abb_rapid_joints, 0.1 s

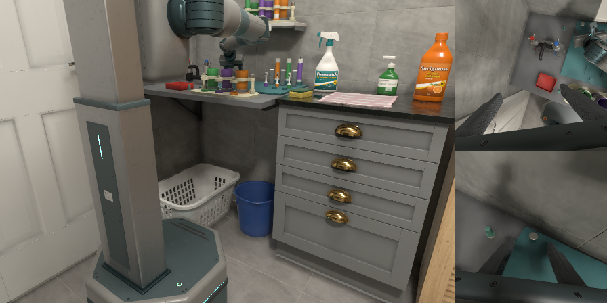R joints 87 -5 -100 58 -124 51 58, 846 175 905, 65 24 -72, 36 -93 1, 71. L joints 158 28 -127 94 130 -103 70, 497 264 1334, 7 31 -95, 42 -87 -25, 128. Torso joints 664. Base. Camera -654 -836 1093, 76 55 -35, 58 -81 -1
T_ROB_R: MoveAbsJ [86.9,-5.0,-99.7,57.7,-124.4,51.2,57.9], vmax, fine, tool0;
T_ROB_R: g_MoveTo 71.3;
T_ROB_L: MoveAbsJ [158.4,27.8,-127.4,94.4,130.2,-103.4,69.6], vmax, fine, tool0;
T_ROB_L: g_MoveTo 128.0;
Set_torso [663.9];
Set_base [0.0,0.0,0.0];

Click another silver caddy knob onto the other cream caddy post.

T_ROB_R: MoveAbsJ [86.7,-5.3,-99.7,57.0,-124.8,50.8,58.0], vmax, fine, tool0;
